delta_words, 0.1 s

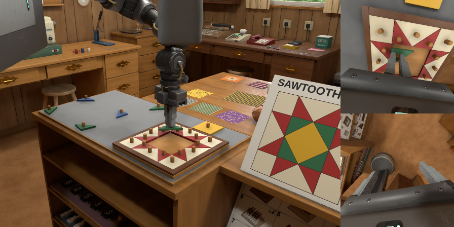R 3 16 222, 0 100 0, 3 0 -100, 110. L 2 439 1020, 0 100 0, 67 0 -74, 11. Base. Camera 1318, 0 37 93, 100 0 0

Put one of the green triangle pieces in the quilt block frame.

R right 0 L down 18 away 1 cw 1 close 11 B500500500
